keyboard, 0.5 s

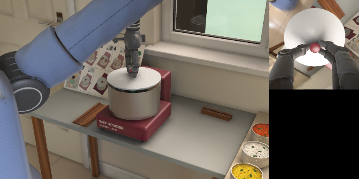R -15 605 1348, 0 100 -1, -15 1 99, 25, tips 0 -24 176, 15 23 177, -15 24 178. Base. Camera 867, -1 46 89, 100 2 0

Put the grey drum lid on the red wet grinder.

> f13 i1 x15
